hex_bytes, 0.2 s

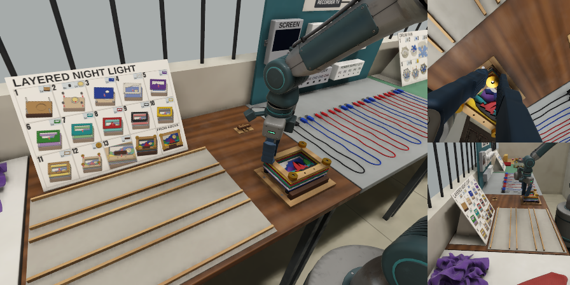R 185 421 543, 7 99 12, 40 -14 91, 22. Base. Camera 503, 3 59 81, 100 -5 0

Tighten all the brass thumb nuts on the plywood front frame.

7E28037FA80D7ABA7AFFF800800800
